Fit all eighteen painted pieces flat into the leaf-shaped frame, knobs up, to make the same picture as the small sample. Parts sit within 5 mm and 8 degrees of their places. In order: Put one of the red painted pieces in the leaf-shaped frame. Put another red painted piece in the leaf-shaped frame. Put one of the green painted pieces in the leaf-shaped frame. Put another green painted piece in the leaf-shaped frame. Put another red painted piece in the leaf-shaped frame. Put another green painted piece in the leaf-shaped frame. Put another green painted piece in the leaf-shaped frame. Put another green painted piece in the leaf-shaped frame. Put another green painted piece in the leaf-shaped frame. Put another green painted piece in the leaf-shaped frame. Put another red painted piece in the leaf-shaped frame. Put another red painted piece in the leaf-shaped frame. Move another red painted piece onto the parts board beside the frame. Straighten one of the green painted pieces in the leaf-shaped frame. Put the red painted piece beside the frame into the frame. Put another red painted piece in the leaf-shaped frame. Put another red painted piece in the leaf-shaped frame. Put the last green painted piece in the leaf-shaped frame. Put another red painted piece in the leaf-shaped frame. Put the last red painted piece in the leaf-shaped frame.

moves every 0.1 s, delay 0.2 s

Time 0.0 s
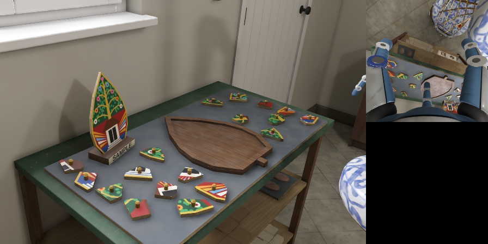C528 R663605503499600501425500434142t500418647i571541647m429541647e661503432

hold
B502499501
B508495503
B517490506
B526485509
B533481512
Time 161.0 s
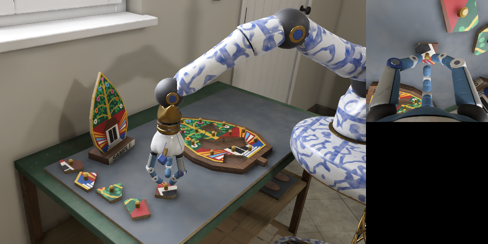C528 R499652451500600500420500560023t500481647i517510647m483510647e569551467

R500513500t500505500i495497500m505497500
R500508500t500505500
Rt500505500i495497500m505497500
R500501500t500505500i495497500m505497500
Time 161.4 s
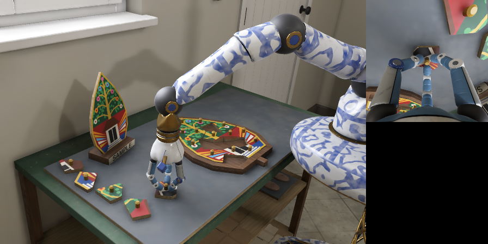C528 R499658451500600500420500560016t500484647i514508647m486508647e567554467

Rt500505500i495497500m505497500
Rt500501499i498499499m502499499
Rt500504497i494497496m506497496
Rt500508495i490494493m511494493
R501497501t500509496i489494493m512493493
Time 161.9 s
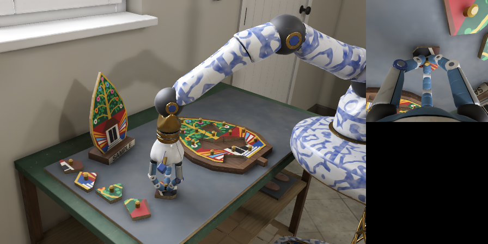C528 R499658451500600500420500560009t500488647i510506648m489506648e567555466

R500491500
R500483500t500508496
R500478500
R500481500
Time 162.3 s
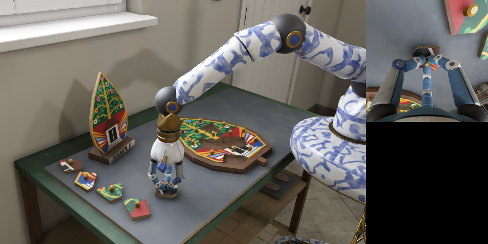C528 R499657451500600500420500560007t500489646i510505646m489506647e568554467

R500488500
R499494500
hold
hold
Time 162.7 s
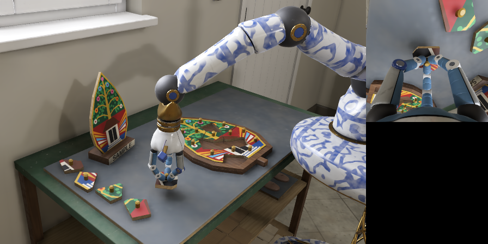C528 R499649451500600500420500560007t500489646i510505646m489506647e569550467

hold
R504497504500501500500
R510493511500504500500
R520489524500510500500
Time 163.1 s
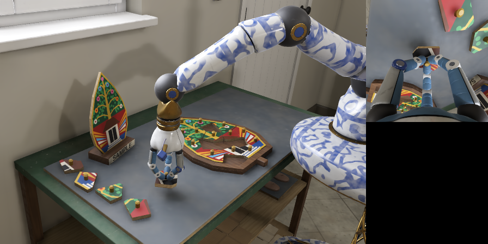C528 R499649451500600500420500560007t500489646i510505646m489506647e569550467

R530487536500516500500
R539491544500520499500e523464512
R542496548500522499500
R543498550501522499500
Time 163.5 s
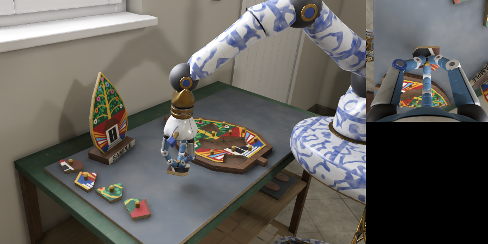C528 R510645463499600500432500573007t500489646i510505646m489506647e575539471

R544498551501522499500
R544499551501522499500
R543500551500522499500
R543499551500523499500
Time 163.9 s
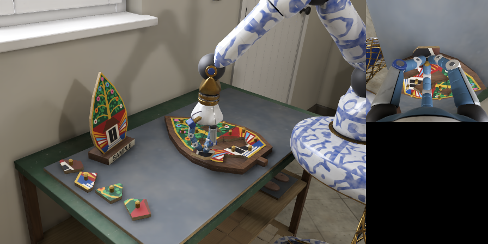C528 R529644484499600500459500591007t500489646i510505646m489506647e585526477

R543499550501523499500
R542500548501521499500
R539502546501520499500
R530509535500515499500
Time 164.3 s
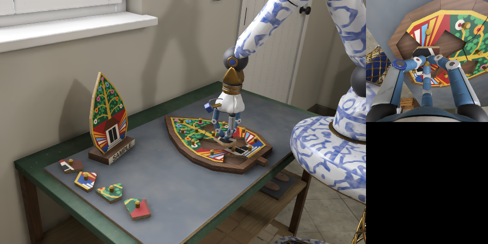C528 R545644503499600500488500599007t500489646i510505646m489506647e593519486

R519516522500510499500
R509517511
R503513503501501500500
R501506500
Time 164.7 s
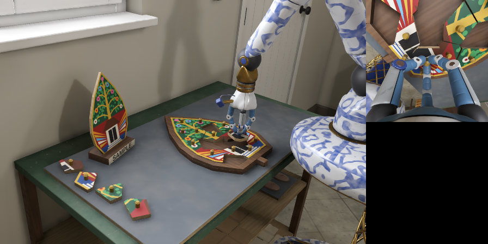C528 R559649518500600499512501599007t500489646i510505646m489506647e595518494

hold
hold
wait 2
R499500500
R499500499
